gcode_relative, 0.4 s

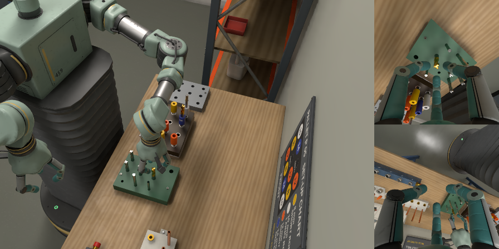R 280 -353 280, 0 0 -100, 0 100 0, 45, tips 0 -31 146, 26 15 146, -26 15 146. L 469 -109 118, 0 0 -100, -23 -97 0, 30, tips 0 23 147, 20 -11 146, -20 -12 147. Base. Camera 759 -586 1041, -22 58 -78, 91 41 5

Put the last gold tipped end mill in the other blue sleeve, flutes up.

T1 G91 G1 X-0.2 Y0.1 Z0.1 A0.0 B0.0 C0.0 S44.8
T2 G91 G1 X0.1 Y0.1 Z-0.3 A0.0 B0.0 C0.0 S29.8
